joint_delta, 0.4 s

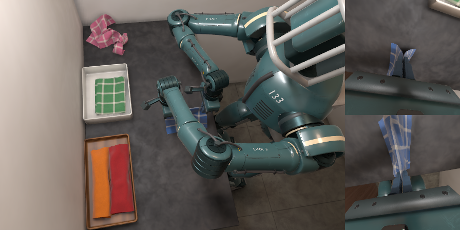R joints 73 27 -87 137 74 -98 107, 258 -64 108, 5 1 -100, 3 -100 0, 4. L joints 105 1 -114 88 -71 68 82, 405 -61 114, -4 -1 -100, 2 -100 1, 4. Torso joints 325. Camera 511 372 1063, -12 -40 -91, -99 15 6

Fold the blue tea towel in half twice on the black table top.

R524500516502534497495496 L511505509499511512501499
